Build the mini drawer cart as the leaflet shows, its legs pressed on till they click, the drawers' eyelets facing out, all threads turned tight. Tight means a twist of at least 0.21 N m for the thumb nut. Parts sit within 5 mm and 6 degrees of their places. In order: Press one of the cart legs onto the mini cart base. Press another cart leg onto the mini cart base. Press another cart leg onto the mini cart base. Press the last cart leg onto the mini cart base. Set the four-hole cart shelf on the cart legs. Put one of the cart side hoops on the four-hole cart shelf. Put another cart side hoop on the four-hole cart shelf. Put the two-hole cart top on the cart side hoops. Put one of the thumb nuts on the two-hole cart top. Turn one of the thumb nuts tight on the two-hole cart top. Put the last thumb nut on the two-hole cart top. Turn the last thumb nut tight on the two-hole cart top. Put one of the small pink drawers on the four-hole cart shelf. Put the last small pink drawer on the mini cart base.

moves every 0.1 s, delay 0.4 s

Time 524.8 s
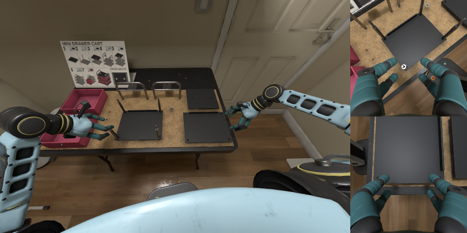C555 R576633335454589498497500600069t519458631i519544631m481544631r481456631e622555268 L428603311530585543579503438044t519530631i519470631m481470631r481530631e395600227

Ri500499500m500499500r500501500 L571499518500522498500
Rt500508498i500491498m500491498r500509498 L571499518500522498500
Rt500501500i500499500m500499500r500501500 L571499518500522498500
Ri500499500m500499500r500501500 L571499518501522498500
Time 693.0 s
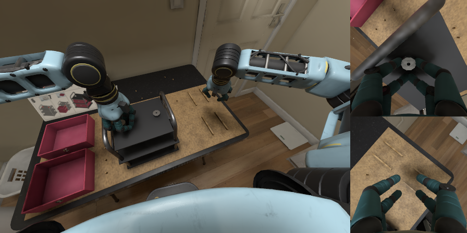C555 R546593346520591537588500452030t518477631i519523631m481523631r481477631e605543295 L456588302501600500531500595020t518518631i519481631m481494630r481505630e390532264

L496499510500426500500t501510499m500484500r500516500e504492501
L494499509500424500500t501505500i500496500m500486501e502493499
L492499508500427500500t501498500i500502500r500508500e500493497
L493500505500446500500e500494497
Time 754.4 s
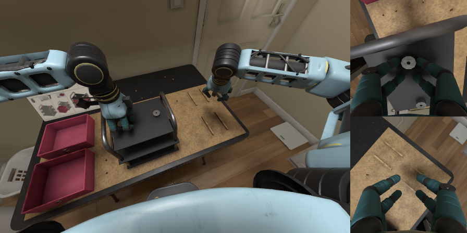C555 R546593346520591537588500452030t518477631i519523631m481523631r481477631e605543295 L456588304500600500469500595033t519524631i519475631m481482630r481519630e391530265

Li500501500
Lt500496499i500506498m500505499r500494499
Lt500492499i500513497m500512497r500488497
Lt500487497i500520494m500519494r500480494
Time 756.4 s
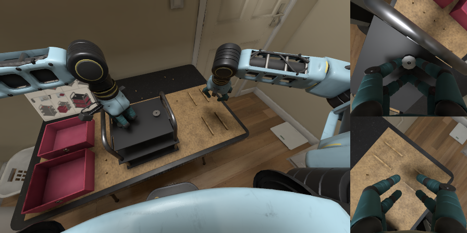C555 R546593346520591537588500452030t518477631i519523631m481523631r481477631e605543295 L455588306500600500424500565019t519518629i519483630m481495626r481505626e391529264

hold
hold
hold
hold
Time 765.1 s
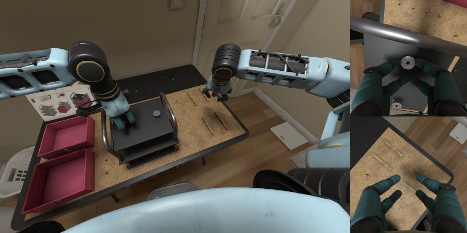C555 R546594346520591537588500452030t518477631i519523631m481523631r481477631e605543295 L456589306500600500444500583020t518517630i519480631m481496626r481506626e391530265

L501499492500540500500
hold
hold
hold
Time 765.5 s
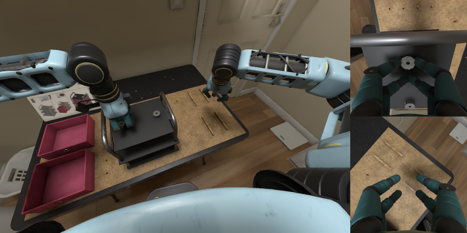C555 R546594346520591537588500452030t518477631i519523631m481523631r481477631e605543295 L456588304500600500481500598019t519516630i519481631m481496626r481505626e390532265

hold
hold
L500499497501507500500
L500499496501513500500
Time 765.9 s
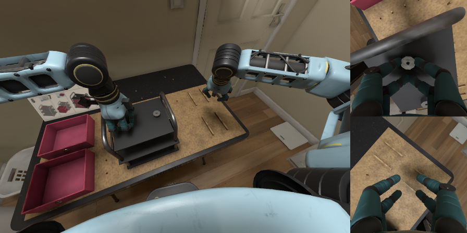C555 R546593346520591537588500452030t518477631i519523631m481523631r481477631e605543295 L457588303500600500501500600019t520516630i519481631m481496626r481505626e390532264

L500499495501519500500
L499499495500520500500
L499499496500515500500
L500499497500509500500
L500499497
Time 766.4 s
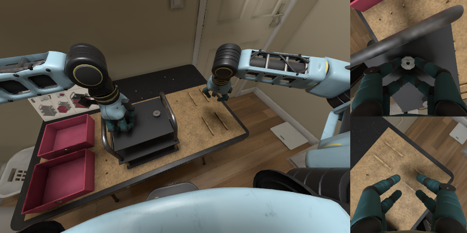C555 R546594346520591537588500452030t518477631i519523631m481523631r481477631e605543295 L457588302500600500509500600019t520516630i519481631m481496626r481505626e390532264

hold
hold
L500499499500492500500t499477490i501535481m500523485r500478486
L500499501500479500500t499492497i500513496m500508496r500492496
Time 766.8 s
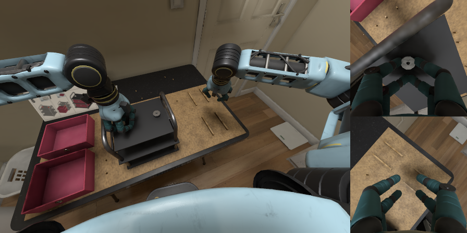C555 R546594346520591537588500452030t518477631i519523631m481523631r481477631e605543295 L456588302501600500523500597019t520516630i519481631m481496626r481505626e390533264

L500499505500459500500t500501500i500499500m500499500r500501500e504494502
L499499508500441500500t500503500i500497500m500497500r500503500e505491502
L497500510500429500500t500504500i500495500m500495500r500505500e505490501
L495500510500427500500t500506500i500493500m500488502r500511502e503492500
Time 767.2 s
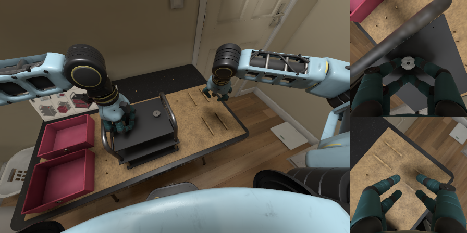C555 R546594346520591537588500452030t518477631i519523631m481523631r481477631e605543295 L457588302501600500520500598019t520517630i519481631m481495627r481505626e390533264

L496500507500445500500t499506500i500493500m500486503r500513503
Lt499503500i500497500m500487503r500512504
L499499501500486500500t499500500m500491502r500508503
L499499499i500503500r500505502
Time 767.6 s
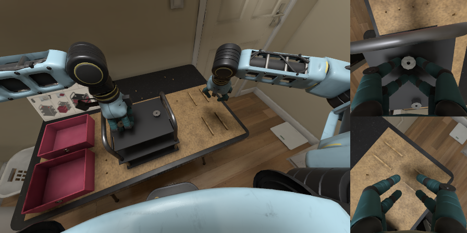C555 R546593346520591537588500452030t518477631i519523631m481523631r481477631e605543295 L456588305501600500460500592028t520521631i519477631m481492627r481509627e391530264

Lm500497501r500503501
Li500502500
Lt500495500i500505500m500504500r500495500
L500500499t500490500i500511500m500510500r500495500
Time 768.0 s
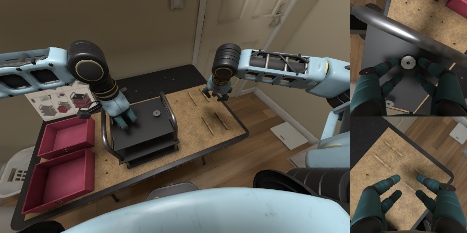C555 R546593346520591537588500452030t518477631i519523631m481523631r481477631e605543295 L455588306501600500429500571036t519525631i519473631m481478630r481522631e391529264

Li500510500r500495500
Lt500496500i500505500m500504500r500495500
Lt500501500i500499499m500503500r500495500
Lt500493497i500511496m500507497r500492497
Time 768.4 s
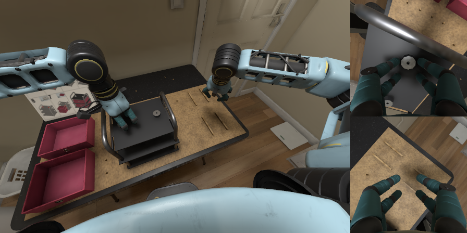C555 R546593346520591537588500452030t518477631i519523631m481523631r481477631e605543295 L455588306501600500429500570029t519522631i519477631m481478631r481522631e391529264

Lt500481492i500529487m500524488r500476488
Lt500471485i500542474m500536475r500464476
L500499499500502500500t500470483i500544470m500534475r500467475
L501499498500508500500t500470483i500544470m500529478r500471478
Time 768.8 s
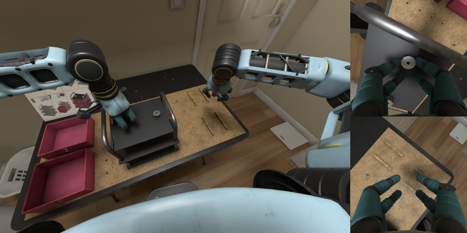C555 R546593346520591537588500452030t518477631i519523631m481523631r481477631e605543295 L455588306501600500429500570024t519519631i519479632m481485631r481516631e391529264

L502499497501516500500m500528479r500472479
L502499496501523501500t500471484
L502499495501525501500
L502499496500519501500
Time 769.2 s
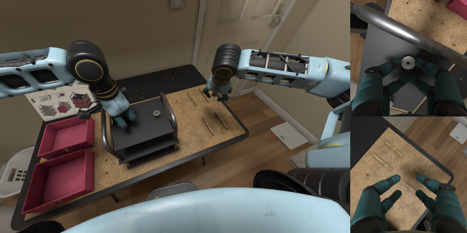C555 R546593346520591537588500452030t518477631i519523631m481523631r481477631e605543295 L455588306501600500429501571019t519517630i519482631m481496626r481506626e391530264

hold
L500499498500505500500
L500499498
hold
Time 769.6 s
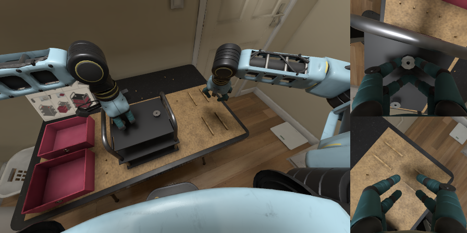C555 R546593346520591537588500452030t518477631i519523631m481523631r481477631e605543295 L456588305500600500447500585019t520517630i519482631m481496626r481506626e391530265

hold
L501499497500510500500
L501499496500518500500
L501499496500518500500e500499500
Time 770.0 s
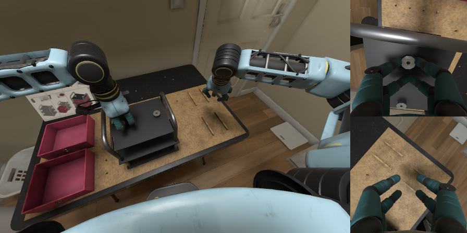C555 R546593346520591537588500452030t518477631i519523631m481523631r481477631e605543295 L456588305500600500451500587019t520517630i519482631m481496626r481506626e391531265

hold
hold
hold
Li501544470
Li501544470
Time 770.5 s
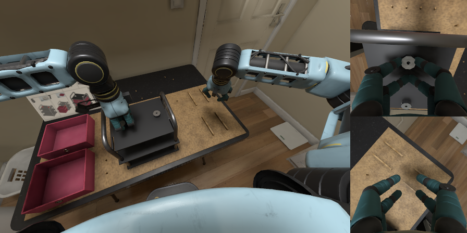C555 R546593346520591537588500452030t518477631i519523631m481523631r481477631e605543295 L456588304501600500464500593019t521517630i519482631m481496626r481506626e391531265

Li502544470
Li502544470
L501499498i502544469
Lt497471484i502544469
Li502544469
Li502544469
Li502544469
Li502544469
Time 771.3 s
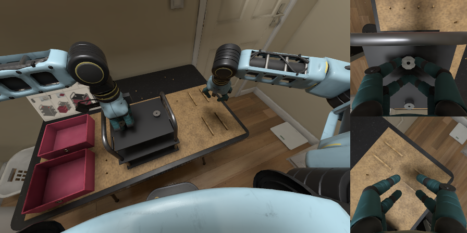C555 R546594346520591537588500452030t518477631i519523631m481523631r481477631e605543295 L456588304501600500466500594019t520517630i519482631m481496626r481506626e391531265

Li502544469
Li502544469
Lt499484494i502525489m500515491r500484491
Lt501500500i500499500m500499500r500500499
Lt500502500i500498500m500498500r500502500
Lt500504500i500496500m500496500r500504500
Lt499507500i500493500m500488502r500511502
Lt499508500i500493500m500485503r500514503
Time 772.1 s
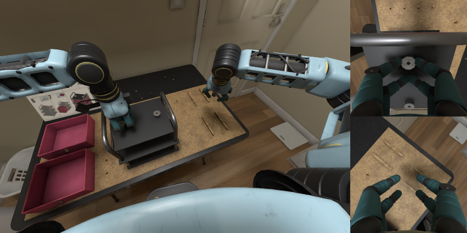C555 R546594346520591537588500452030t518477631i519523631m481523631r481477631e605543295 L456588304500600500466500594020t519517630i519481631m481496626r481506627e391530265

Li500496500m500485504r500514504
Lt499501501m500489503
Lm500493502r500506502
Lt500498500
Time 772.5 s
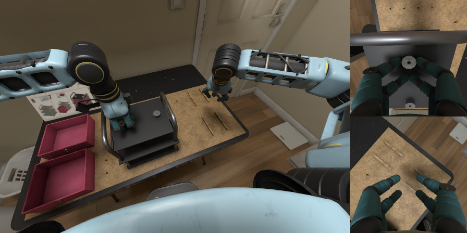C555 R546594346520591537588500452030t518477631i519523631m481523631r481477631e605543295 L457588304500600500467500594031t519523631i519476631m481489627r481512628e391530265

hold
Lr500502500
Lm500499500
hold
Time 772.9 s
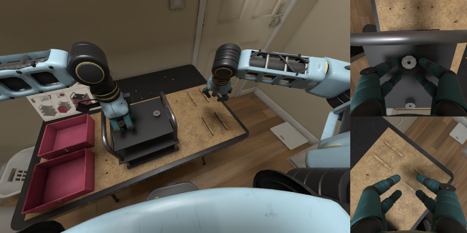C555 R546594346520591537588500452030t518477631i519523631m481523631r481477631e605543295 L457588304500600500467500594037t518526631i519474631m481475631r481524631e391530265

hold
R503499498500504500500 L500487499
R506499496500509500500 L501473499
R511499494500515500500 L503457500
R514500492500519500500 L506449501
R516500492500521500500 L506451501e510480500
R517500492500522500500e499498500 L506459501
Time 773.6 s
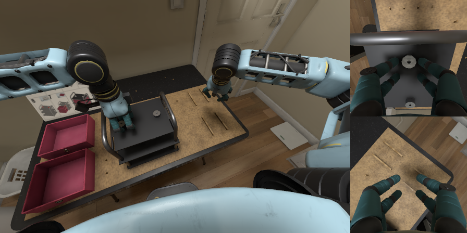C555 R547594346521591537586500449030t518477631i519523631m481523631r481477631e605543295 L457585304500600500467500594036t519526631i519474631m481474631r481526631e391530264

R517499492500523500500 L504473500
R517499492500523500500 L502485499
R516499492500523500500
R515499492500521499500
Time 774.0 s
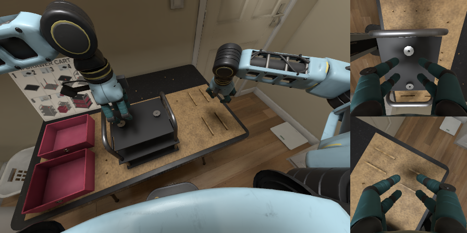C555 R551594344528591531574501432030t518477631i519523631m481523631r481477631e605543295 L458570305500600500467500594036t519526631i519474631m481474631r481526631e394524264

R513499493500517499500
R510499495500513499500
R506500496500508500500
hold
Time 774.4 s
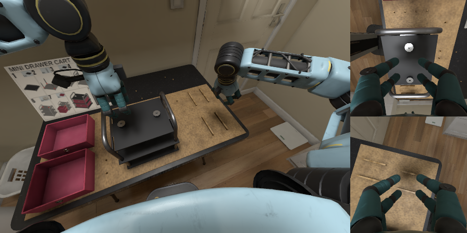C555 R557594341535591523555501416030t518477631i519523631m481523631r481477631e606543294 L459567305500600500467500594036t519526631i519474631m481474631r481526631e395522264

hold
R500499499
hold
hold
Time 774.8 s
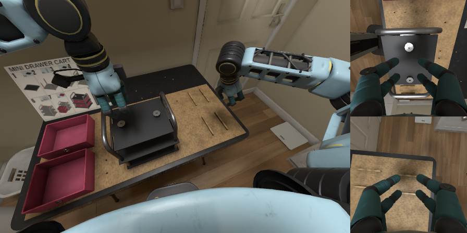C555 R559594340537591519545500411030t518477631i519523631m481523631r481477631e606543294 L459567305500600500467500594036t519526631i519474631m481474631r481526631e395522264

hold
hold
R499499499 L499500499
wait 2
B498499503
L500500499 B493496511
B486492524
L501499497 B478488537
B471484548
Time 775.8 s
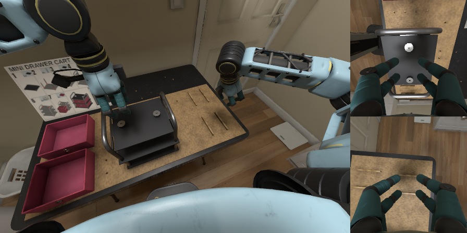C555 R559594340538591519545500410030t518477631i519523631m481523631r481477631e607543293 L459567305500600500467500594036t519526631i519474631m481474631r481526631e395522264

B466481558
R500499498 B461477567
B457475573
B455473577
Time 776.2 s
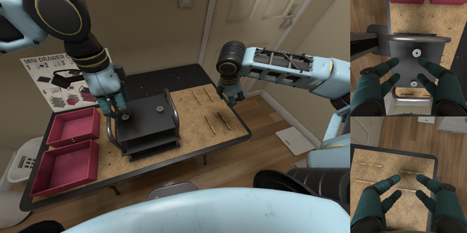C555 R560594340538591519545500410030t518477631i519523631m481523631r481477631e607543293 L459567305500600500467500594036t519526631i519474631m481474631r481526631e395522264

B454472580
B454472580
B455473577
B458475572
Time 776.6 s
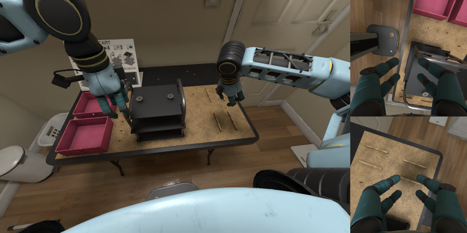C555 R559593340538591519545500410030t518477631i519523631m481523631r481477631e607543294 L459567305500600500467500594036t519526631i519474631m481474631r481526631e395522264

B461477566
B466480558
B472484548
B479489536
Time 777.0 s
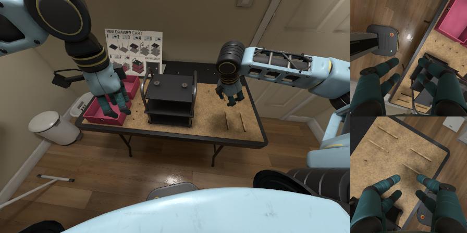C555 R559593340538591519545501410030t518477631i519523631m481523631r481477631e606543294 L459567305500600500467500594036t519526631i519474631m481474631r481526631e395522265

B486493523
B494497511
hold
hold
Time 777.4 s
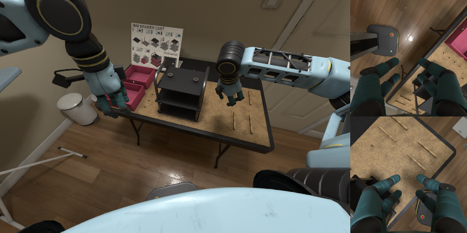C555 R559594341537591519545501410030t518477631i519523631m481523631r481477631e606543295 L459567306500600500467500594036t519526631i519474631m481474631r481526631e394522265

hold
hold
hold
hold
